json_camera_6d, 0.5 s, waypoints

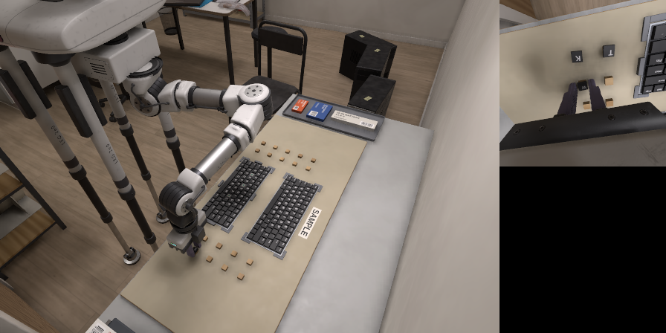R -159 233 875, 5 71 71, 46 -64 61, 22. Base. Camera 807, -5 -70 -71
{"arm": {"position": [-0.159, 0.233, 0.875], "rotation": [-0.888, -0.294, 0.354, 0.458, -0.643, 0.614], "gripper": 0.022}, "base": [0.000, 0.000, 0.000]}

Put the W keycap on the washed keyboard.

{"arm": {"position": [-0.156, 0.219, 0.869], "rotation": [-0.888, -0.293, 0.355, 0.457, -0.649, 0.608], "gripper": 0.015}, "base": [0.000, 0.000, 0.000]}
